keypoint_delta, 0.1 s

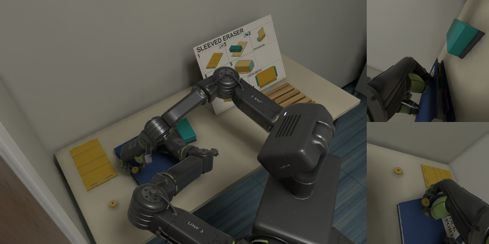R -238 904 653, 1 100 -1, -100 1 9, 18, tips 13 30 124, 24 64 125, 6 63 124, -10 40 62, -21 39 57. L -151 908 740, -69 70 19, 31 52 -80, 0, tips 12 -46 122, 21 -51 126, 4 -51 126, -12 -47 122, -28 -85 109. Base. Camera 1748, -5 72 69, 100 7 0

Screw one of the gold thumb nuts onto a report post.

R499501499481500492518499511t503510497i499495498m500497499r500500497l501500498 L499508501503506493500502501t503499500i499508497m501504498r500500500 B500500500
